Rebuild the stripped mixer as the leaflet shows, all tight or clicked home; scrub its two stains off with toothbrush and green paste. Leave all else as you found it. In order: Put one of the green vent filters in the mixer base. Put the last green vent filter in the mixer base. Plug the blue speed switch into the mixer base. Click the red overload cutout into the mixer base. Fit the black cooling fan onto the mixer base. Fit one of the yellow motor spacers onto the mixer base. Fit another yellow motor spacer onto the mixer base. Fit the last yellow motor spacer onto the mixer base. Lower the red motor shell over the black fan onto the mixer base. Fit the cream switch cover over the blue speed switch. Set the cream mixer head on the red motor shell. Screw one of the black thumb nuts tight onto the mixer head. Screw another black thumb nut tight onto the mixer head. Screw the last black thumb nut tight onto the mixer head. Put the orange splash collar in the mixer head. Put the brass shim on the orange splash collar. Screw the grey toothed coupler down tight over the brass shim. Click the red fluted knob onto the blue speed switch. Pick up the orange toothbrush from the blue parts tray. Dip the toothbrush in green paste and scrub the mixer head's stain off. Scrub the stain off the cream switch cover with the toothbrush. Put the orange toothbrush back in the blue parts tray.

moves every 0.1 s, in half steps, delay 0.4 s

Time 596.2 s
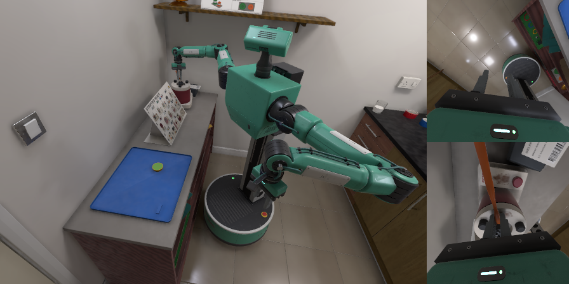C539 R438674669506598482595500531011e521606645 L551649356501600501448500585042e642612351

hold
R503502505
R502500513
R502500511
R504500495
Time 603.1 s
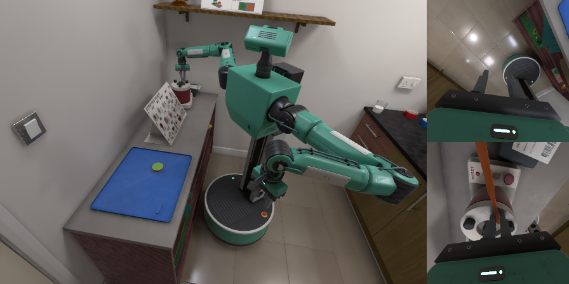C539 R446675667505598482595501532011e528602645 L551649355501600501448500585042e642612351

R504502485
R502502479
R499502488
R498502504
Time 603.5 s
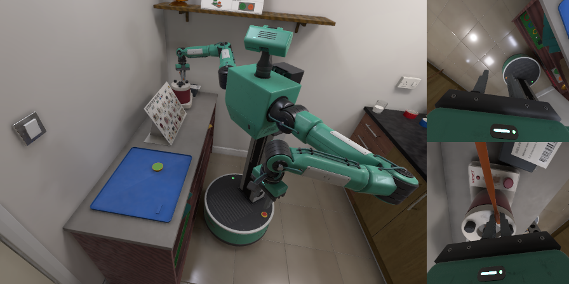C539 R446675670505598481595501532011e527603645 L551649355501600501448500585042e642612351

R499502516
R502502520
R504502512
R505502497
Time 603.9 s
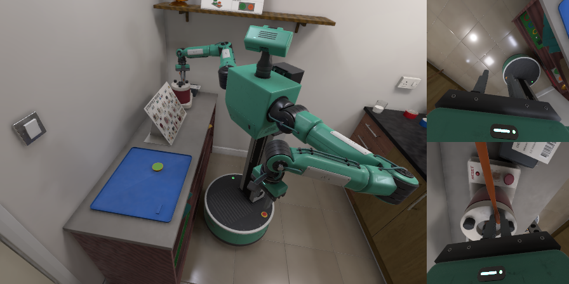C539 R446675667505598482595501532011e528602645 L551649355501600501448500585042e642612351

R504502485
R502502479
R498502487
R498500504
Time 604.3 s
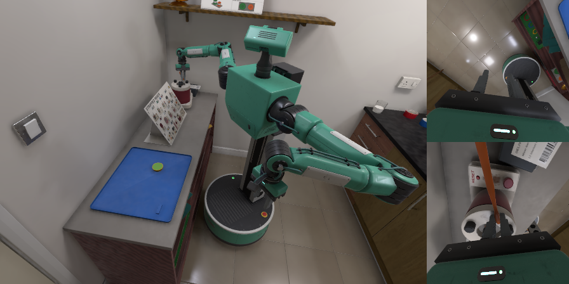C539 R446675670505598481595501532011e527603645 L551649355501600501448500585042e642612351

R498500511
hold
hold
hold
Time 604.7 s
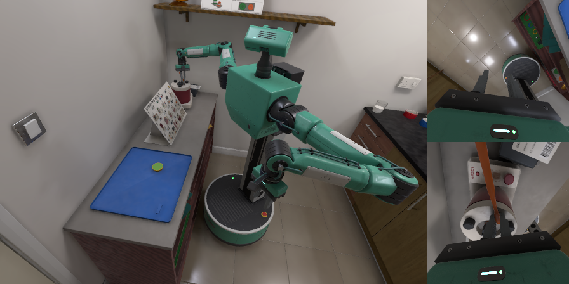C539 R446675667505598482595501532011e528602645 L551649355501600501448500585042e642612351

R498484504
R494470512
R489470534
R487480555
R484496565
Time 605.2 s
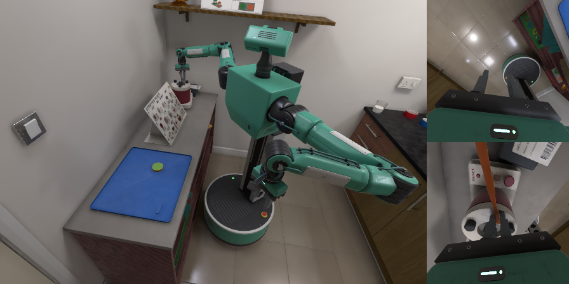C539 R445675669505598481595501532011e527602645 L551649356501600501448500585042e642612351

R483508560503500501500
R489508537
hold
hold
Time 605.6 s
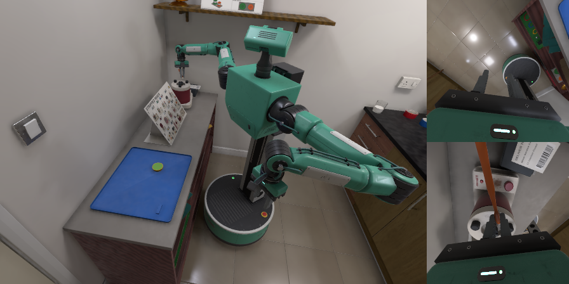C539 R443670676505598481595501532011e522602645 L551649355501600501448500585042e642612351

hold
hold
hold
R500484486
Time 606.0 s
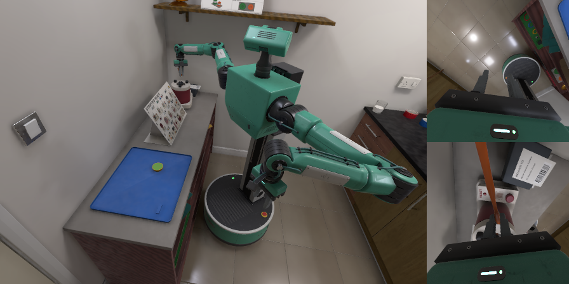C539 R440672684505598482595501532011e515603644 L551649356501600501448500585042e642612351

R496470466e514494503
R493470447
R490480432
R490500444499500498500
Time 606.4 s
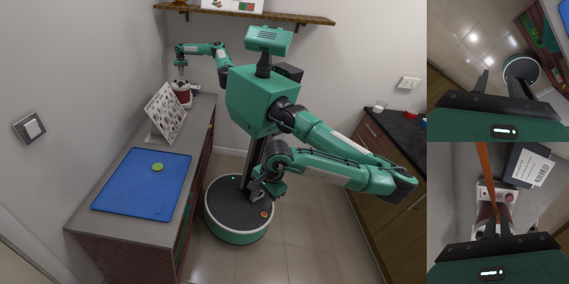C539 R440671684505598482595501532011e515603644 L551649356501600501448500585042e642612351

R495514465
R497514485
hold
hold
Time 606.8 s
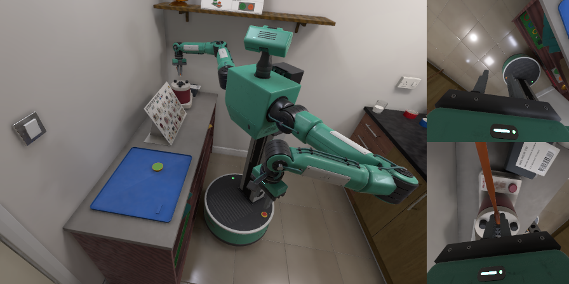C539 R438666673505598483595500532011e519601644 L551649356501600501448500585042e642612351

hold
R503498498
hold
R503508501
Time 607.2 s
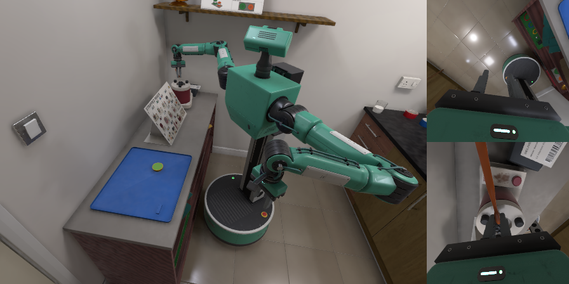C539 R437669669506598482595500532011e519601644 L551649356501600501448500585042e642612351

R503528501498500501500
R502534499
R502526499
R503514501
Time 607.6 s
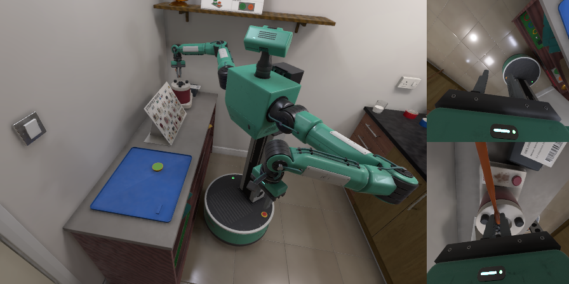C539 R437669668506598482595500532011e520601644 L551649356501600501448500585042e642612351

hold
hold
hold
hold
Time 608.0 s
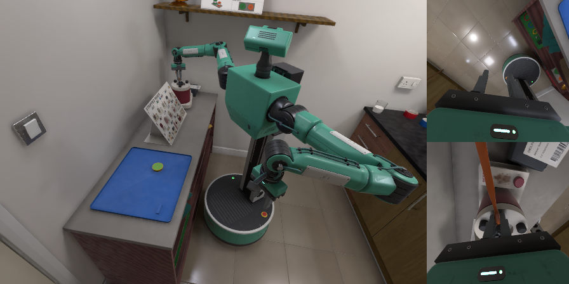C539 R437675668506598481595500532011e519602644 L551649356501600501448500585042e642612351

R503502508
R502500513
R503500505
R504502492
R503502483
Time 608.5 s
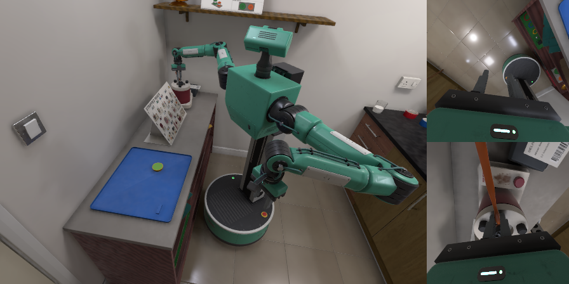C539 R437675668506598481595501532011e519603644 L551649355501600501448500585042e642612351

R501500480
R498500494
R498500511
R501500519
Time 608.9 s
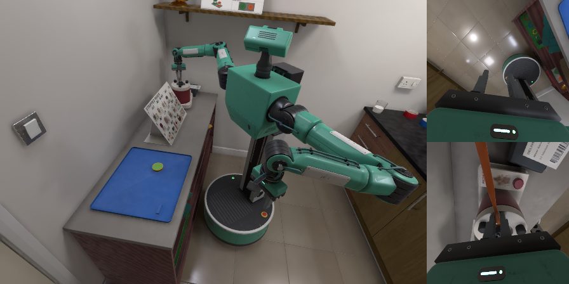C539 R438675669506598481595501532011e519602644 L551649356501600501448500585042e642612351

R505502518
R505502504
R506502491
R503500483
